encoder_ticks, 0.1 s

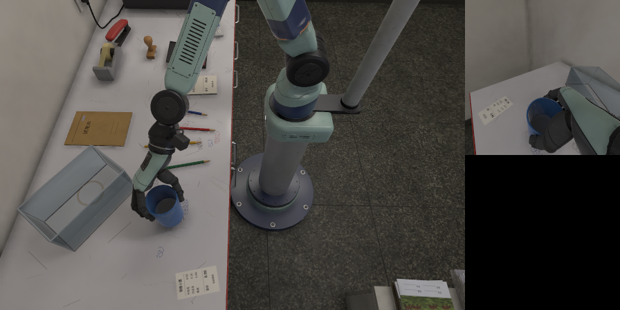R joints 1 30 46 112 38 8 -27, 379 414 896, -30 43 -85, 82 57 -1, 63, tips 15 9 124, 22 86 126, 4 89 125, -13 85 122, -28 84 109. Camera 216 632 1529, 1 -49 -87, -100 -2 0
2054,2391,2569,3319,2484,2137,1746,63,15,9,124,22,86,126,4,89,125,-13,85,122,-28,84,109

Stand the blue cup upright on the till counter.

2066,2434,2590,3326,2478,2098,1724,49,17,46,117,19,66,124,4,74,123,-11,79,121,-28,84,109
